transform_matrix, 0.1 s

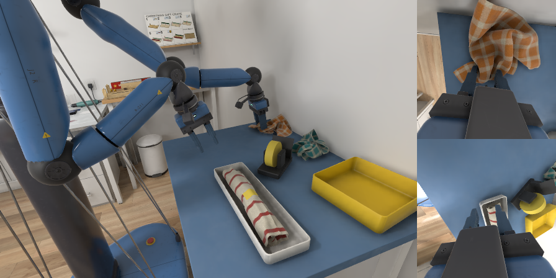R 385 -122 114, 33 1 -94, 94 3 33, 40. L 694 133 27, 19 0 -98, -4 -100 -1, 41. Base. Camera 275 -688 397, 18 89 -42, 97 -24 -10
right matrix: -0.032 0.942 0.334 0.385 0.999 0.030 0.011 -0.122 0.000 0.335 -0.942 0.114; gripper: 0.040
left matrix: 0.981 -0.041 0.188 0.694 -0.041 -0.999 -0.002 0.133 0.188 -0.005 -0.982 0.027; gripper: 0.041
base: 0.000 0.000 0.000

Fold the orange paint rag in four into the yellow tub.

left matrix: 0.981 -0.041 0.187 0.694 -0.042 -0.999 -0.002 0.134 0.187 -0.006 -0.982 0.027; gripper: 0.031
